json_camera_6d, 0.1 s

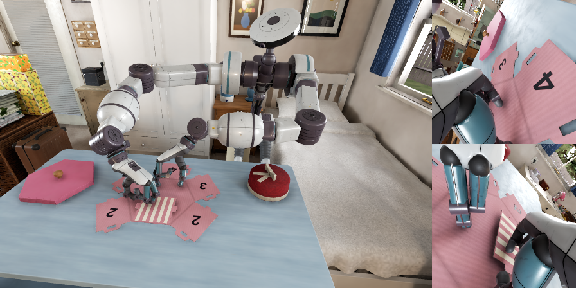R -280 214 787, -10 95 29, 95 17 -25, 23, tips 24 28 133, 25 88 135, 8 55 93. L -191 159 875, -1 100 4, 99 1 11, 44, tips 14 -15 151, 21 -103 153, 8 -54 93. Camera 1461, 2 -86 -52
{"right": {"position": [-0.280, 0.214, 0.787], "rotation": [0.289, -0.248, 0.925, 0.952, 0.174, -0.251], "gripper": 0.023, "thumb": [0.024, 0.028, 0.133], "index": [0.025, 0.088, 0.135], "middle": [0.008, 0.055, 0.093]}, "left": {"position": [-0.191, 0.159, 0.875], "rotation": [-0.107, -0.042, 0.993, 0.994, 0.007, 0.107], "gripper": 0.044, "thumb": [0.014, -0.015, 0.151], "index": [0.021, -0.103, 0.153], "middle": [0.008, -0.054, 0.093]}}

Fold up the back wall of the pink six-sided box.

{"right": {"position": [-0.282, 0.210, 0.775], "rotation": [0.290, -0.251, 0.923, 0.952, 0.177, -0.251], "gripper": 0.023, "thumb": [0.024, 0.027, 0.133], "index": [0.024, 0.089, 0.136], "middle": [0.008, 0.054, 0.093]}, "left": {"position": [-0.191, 0.170, 0.877], "rotation": [-0.107, -0.049, 0.993, 0.994, 0.014, 0.108], "gripper": 0.029, "thumb": [0.019, -0.021, 0.152], "index": [0.022, -0.103, 0.153], "middle": [0.008, -0.054, 0.093]}}
